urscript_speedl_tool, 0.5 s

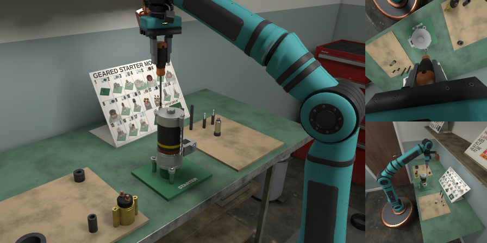R -55 260 955, 0 100 0, -85 0 -52, 31. Base. Camera 654, 2 44 90, 100 -4 0

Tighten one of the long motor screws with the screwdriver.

speedl(in_tool([-0.001, -0.001, 0.000, 0.01, 0.00, 2.10]), a=5)
rq_move(204)
set_base([0.000, 0.000, 0.000])
